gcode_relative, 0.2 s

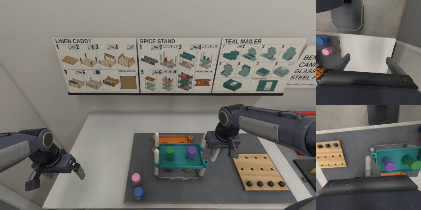R 382 -239 236, 0 -1 -100, 0 100 -1, 18. L 299 348 217, 0 0 -100, 0 100 0, 110. Base. Head 0 41. Camera 56 0 787, 75 0 -66, 0 -100 0

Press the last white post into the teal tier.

T1 G91 G1 X-1.5 Y18.4 Z-0.7 A0.0 B0.0 C0.0 S0.0
T2 G91 G1 X-0.1 Y0.4 Z-0.1
